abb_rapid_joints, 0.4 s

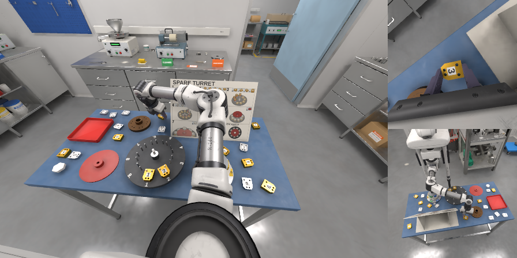R joints 6 101 -103 77 -96 80 92, 828 295 37, 32 -11 -94, -34 -94 0, 46. Torso joints 611. Base. Head 8 46. Camera 250 12 554, 69 10 -72, 14 -99 0
MoveAbsJ [5.6,101.1,-103.2,77.0,-96.1,79.9,92.3], vmax, fine, tool0;
g_MoveTo 45.8;
Set_torso [611.1];
Set_base [0.0,0.0,0.0];
Set_head [8.2,46.0];

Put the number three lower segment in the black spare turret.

MoveAbsJ [6.0,106.8,-98.5,75.2,-90.9,85.3,87.5], vmax, fine, tool0;
g_MoveTo 35.8;
Set_base [-0.2,0.2,0.0];
